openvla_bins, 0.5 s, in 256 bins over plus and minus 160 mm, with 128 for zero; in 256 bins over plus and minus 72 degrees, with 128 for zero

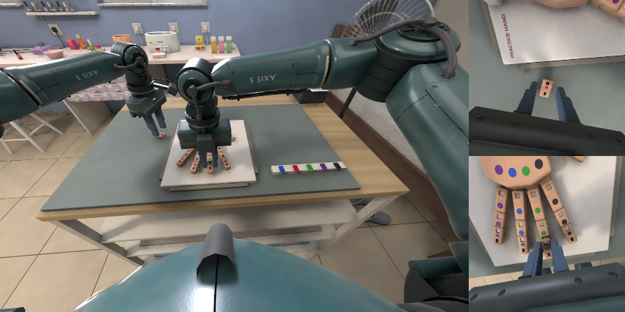R -65 16 432, -1 70 71, 99 -8 9, 16. L -252 -92 544, 0 70 72, -23 70 -68, 33. Base. Head -4 45. Camera 376, 0 -70 -71

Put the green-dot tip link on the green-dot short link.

128 132 133 128 128 128 1 128 128 128 128 128 128 77 128 128 128 128 128
